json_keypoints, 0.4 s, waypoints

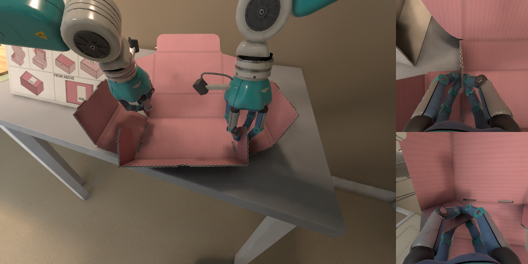R 411 -77 855, -14 0 -99, 73 -68 -11, 2, tips 0 -7 122, 7 0 123, 0 8 123, -8 0 122. L 508 162 862, 44 2 -90, 66 -69 31, 1, tips 0 7 123, 8 0 123, 0 -8 122, -7 0 123. Base. Head 2 44. Camera 157 3 1101, 73 3 -69, 4 -100 0
{"right": {"points": [427.9, -77.1, 974.0, 402.9, -69.7, 856.4, 418.6, -84.4, 854.1], "thumb": [0.0, -7.1, 121.9], "index": [6.7, 0.0, 123.2], "middle": [0.0, 7.9, 122.7], "ring": [-8.0, 0.0, 122.1]}, "left": {"points": [454.3, 159.6, 969.2, 514.6, 154.5, 865.0, 500.5, 169.2, 858.3], "thumb": [0.0, 6.9, 123.2], "index": [8.4, 0.0, 122.5], "middle": [0.0, -7.9, 122.3], "ring": [-7.0, 0.0, 122.8]}, "base": [0.0, 0.0, 0.000], "head": [0.043, 0.760]}

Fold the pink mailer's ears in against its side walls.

{"right": {"points": [448.4, -77.0, 947.5, 424.2, -70.3, 829.8, 438.7, -83.9, 827.7], "thumb": [0.0, 4.8, 114.6], "index": [-16.1, 0.0, 107.8], "middle": [1.0, -12.0, 109.8], "ring": [11.4, 0.0, 109.5]}, "left": {"points": [432.7, 159.9, 939.4, 490.2, 155.0, 833.7, 477.0, 168.7, 827.8], "thumb": [0.0, -8.7, 113.5], "index": [-11.9, 0.0, 109.2], "middle": [0.0, 12.1, 109.4], "ring": [13.3, 0.0, 108.8]}, "base": [0.2, 0.0, 0.000]}
